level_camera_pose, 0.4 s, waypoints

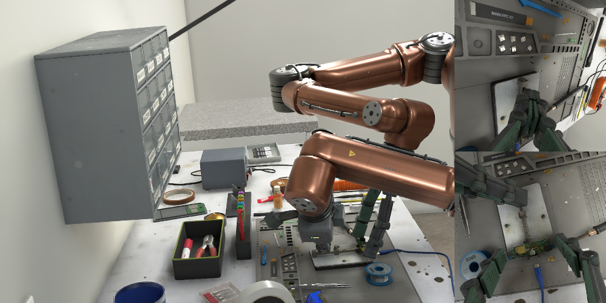R 238 549 1092, -35 94 -1, -3 0 100, 83. L 150 550 1088, 16 75 65, 18 -67 72, 0. Camera 592, -3 29 96, 100 9 0
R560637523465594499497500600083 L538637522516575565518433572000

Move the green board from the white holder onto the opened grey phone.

R559637523466594499498500600065 L538642522515575564517434573000
